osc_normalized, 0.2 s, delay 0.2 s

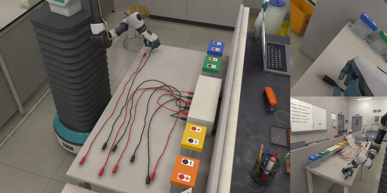R 263 -401 13, 0 0 -100, 24 -97 0, 9, tips 17 30 106, 18 64 108, 6 43 74, -10 40 66, -21 39 60. Base. Camera -1124 -1142 1019, 64 37 -67, 50 -87 0

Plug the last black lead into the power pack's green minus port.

[0.005, -0.004, -0.032, 0.000, 0.000, 0.000, 0.98, 0.000, 0.000, 0.000, -0.001, -0.023, 0.000, 0.000, 0.000, 0.000, 0.000, 0.000, 0.000, 0.000, 0.000, 0.000, 0.000, 0.000, 0.000]
